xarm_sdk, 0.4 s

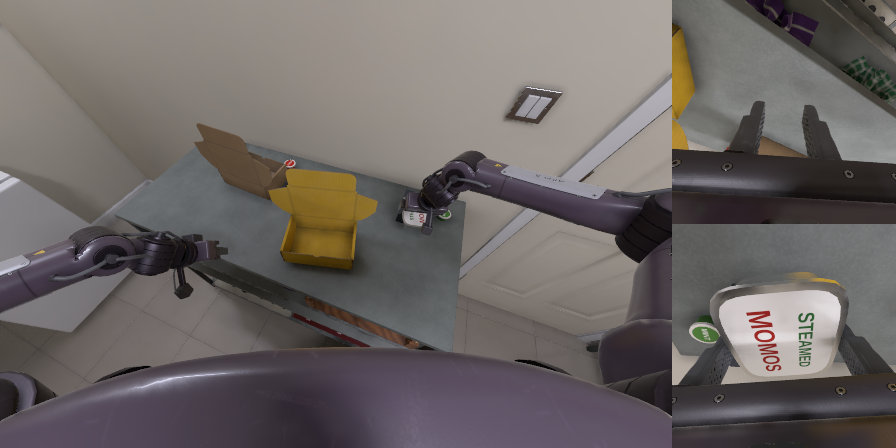R 585 -277 117, 40 -7 -91, 17 99 0, 95. L 438 339 129, 48 -8 -88, -8 99 -13, 36. Base. Head -1 55. Camera 130 -3 707, 57 -1 -82, -1 -100 0
right.set_servo_cartesian([585.4, -276.6, 116.7, -179.9, 23.8, 170.4])
right.set_gripper_position(735)
left.set_servo_cartesian([438.0, 339.1, 128.7, -171.4, 27.7, -171.3])
left.set_gripper_position(277)
base.move(0.0, 0.0, 0.0)
head.move(-0.8, 54.9)

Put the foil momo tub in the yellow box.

right.set_servo_cartesian([583.1, -275.5, 119.3, -179.8, 23.9, 170.4])
right.set_gripper_position(714)
left.set_servo_cartesian([435.5, 340.6, 129.1, -171.4, 27.8, -171.3])
base.move(4.6, -5.7, 2.0)
head.move(-0.7, 54.9)
